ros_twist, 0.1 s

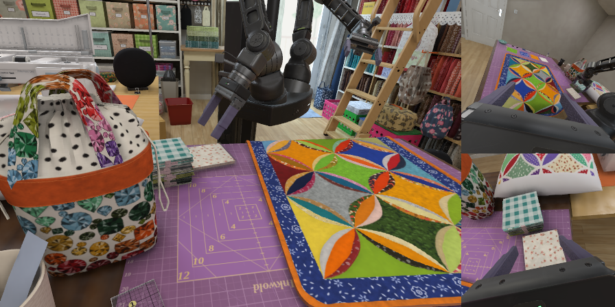R 95 -567 106, -28 -50 -82, -87 50 -1, 100. L 352 49 281, 28 -89 -36, -91 -36 21, 110. Camera 529 -1100 375, -49 74 -46, 82 57 5

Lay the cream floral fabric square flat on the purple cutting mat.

right_twist: {linear: {x: -0.002, y: 0.008, z: -0.001}, angular: {x: 0.06, y: 0.04, z: -0.03}}
right_gripper: {position: 0.100}
left_twist: {linear: {x: 0.000, y: 0.000, z: 0.000}, angular: {x: 0.00, y: 0.00, z: 0.00}}
left_gripper: {position: 0.110}
